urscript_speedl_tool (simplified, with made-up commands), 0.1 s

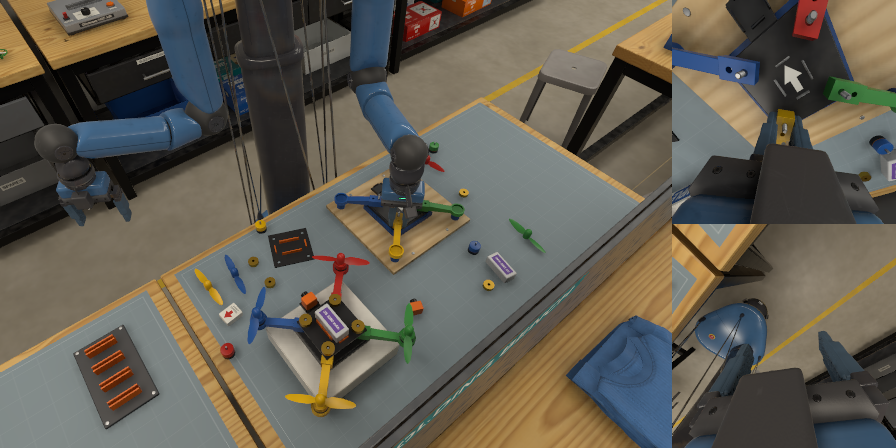R -543 810 666, 0 100 0, -99 0 -13, 94. L 154 868 702, 0 100 0, 99 0 -12, 21. Base. Camera 1720, 0 78 62, 100 0 0

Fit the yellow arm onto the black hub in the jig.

right: speedl(in_tool([0.000, 0.000, 0.000, 0.00, 0.00, 0.00]), a=5)
right: rq_move(0)
left: speedl(in_tool([-0.001, -0.001, 0.004, 0.00, 0.00, 0.00]), a=5)
left: rq_move(254)
set_base([0.000, 0.000, 0.00])
